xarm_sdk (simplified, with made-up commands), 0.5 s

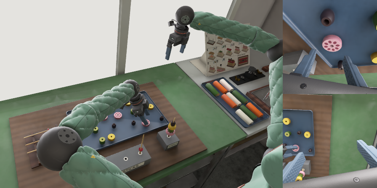R 762 -337 1198, 0 0 -100, 0 -100 0, 110. L 672 -88 938, -39 -31 -87, 62 -78 0, 56. Base. Camera 208 533 1809, 48 -56 -67, -68 -72 12
right.set_servo_cartesian([762.1, -337.0, 1197.5, -180.0, 0.1, 0.0])
right.set_gripper_position(850)
left.set_servo_cartesian([671.7, -88.1, 938.2, -179.8, 29.9, 38.6])
left.set_gripper_position(436)
base.move(0.0, 0.0, 0.0)

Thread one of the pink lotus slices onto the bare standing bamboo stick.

right.set_servo_cartesian([762.3, -337.3, 1197.3, -180.0, 0.1, 0.0])
left.set_servo_cartesian([671.4, -87.5, 914.6, -180.0, 30.1, 38.5])
left.set_gripper_position(411)
